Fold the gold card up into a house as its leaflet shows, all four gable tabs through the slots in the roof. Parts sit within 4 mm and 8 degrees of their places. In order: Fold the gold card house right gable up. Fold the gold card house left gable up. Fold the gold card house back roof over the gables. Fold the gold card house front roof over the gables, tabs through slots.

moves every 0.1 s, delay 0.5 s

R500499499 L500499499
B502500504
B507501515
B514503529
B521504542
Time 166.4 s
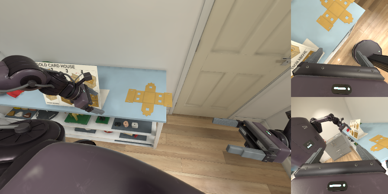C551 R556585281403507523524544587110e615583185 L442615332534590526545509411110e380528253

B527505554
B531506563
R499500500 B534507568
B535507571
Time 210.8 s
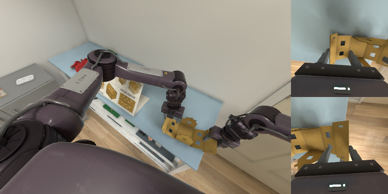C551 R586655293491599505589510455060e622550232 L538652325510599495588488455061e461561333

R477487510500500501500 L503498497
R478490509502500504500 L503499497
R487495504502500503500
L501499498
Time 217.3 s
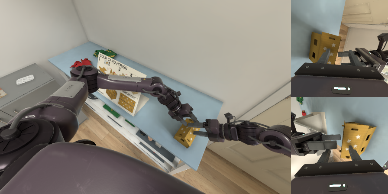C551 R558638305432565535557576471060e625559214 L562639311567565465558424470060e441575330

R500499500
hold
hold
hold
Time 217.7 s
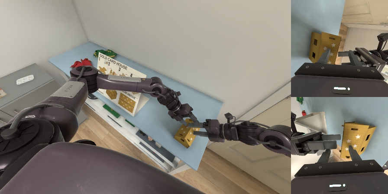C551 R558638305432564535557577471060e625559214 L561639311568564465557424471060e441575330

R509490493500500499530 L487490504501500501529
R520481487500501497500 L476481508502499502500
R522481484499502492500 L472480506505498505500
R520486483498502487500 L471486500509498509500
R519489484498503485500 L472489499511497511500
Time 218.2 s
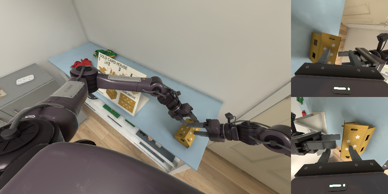C551 R559638305432564535557577471060e625559214 L562638312568564465557424470060e441575330

R517491485497503484500 L473491498511497512500
R517491485497503484500 L474491498511497512500
R517491485497503484500 L474491498511497512500
R517491484497503484500 L473490498511497512500
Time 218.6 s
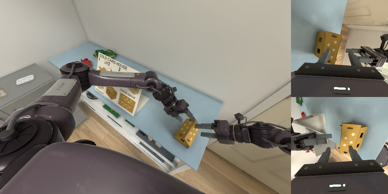C551 R566632300436569535561573469062e626556206 L554633314566568469561427468060e434570330

R516491484498503484500 L474490498511497512500
R515491485498503485500 L476491498510497511500
R513492488498502488500 L480493498508497509500
R507495493498501493500 L488496499505498505500
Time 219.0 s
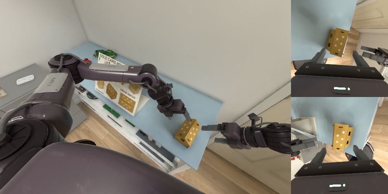C551 R573629295453581535573558464090e625553199 L543629314556581482572442461089e430563331

L496499499502500502500
hold
hold
L499499499
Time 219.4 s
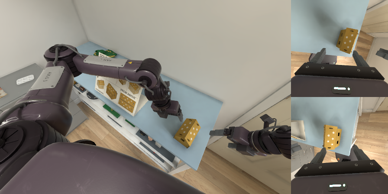C551 R582624287478592533584535458090e625551196 L531624314540592501583465457089e433555333

hold
R498499499
R497499499 L499499498
hold
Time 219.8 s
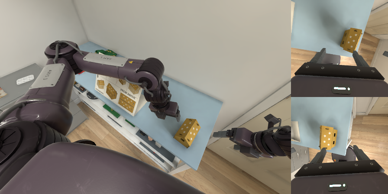C551 R584623285484593532585529456090e625550196 L528623314535593506585471456089e434553333

hold
hold
hold
hold
hold
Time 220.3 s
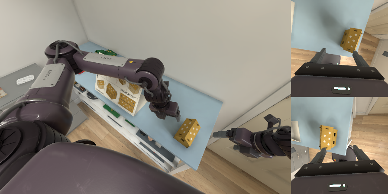C551 R583623285484594532585529456090e625550196 L528623314535593506585471456089e434553333

hold
hold
hold
hold
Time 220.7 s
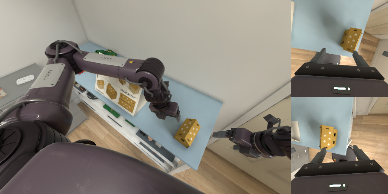C551 R583623285484594532585529456090e625550196 L528623314535593506585471456089e434553333

hold
hold
hold
hold
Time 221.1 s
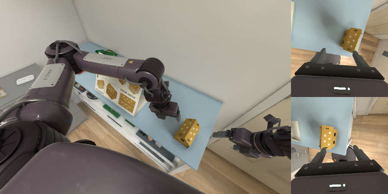C551 R583623285484594532585529456090e625550196 L528623314535593506585471456089e434553333

done
